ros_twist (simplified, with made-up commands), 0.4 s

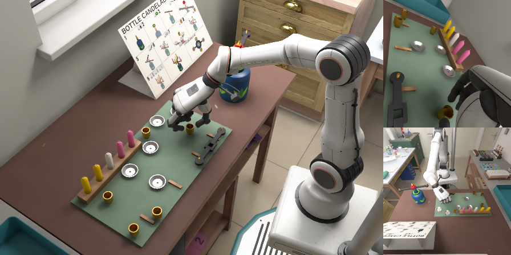R 551 -82 815, 0 0 -100, 77 63 0, 22, tips 24 36 154, 24 98 156, 9 62 104, -14 57 92, -30 55 82. Camera 187 834 1934, 24 -62 -75, -93 -37 1

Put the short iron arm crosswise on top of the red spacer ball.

twist: {linear: {x: -0.047, y: 0.016, z: 0.053}, angular: {x: 0.01, y: -0.02, z: -0.53}}
gripper: {position: 0.023}
thumb: {thumb_x: 0.000, thumb_y: 0.000, thumb_z: 0.000}
index: {index_x: 0.000, index_y: 0.000, index_z: 0.000}
middle: {middle_x: 0.000, middle_y: 0.000, middle_z: 0.000}
ring: {ring_x: 0.000, ring_y: 0.000, ring_z: 0.002}
little: {little_x: 0.000, little_y: 0.001, little_z: 0.003}
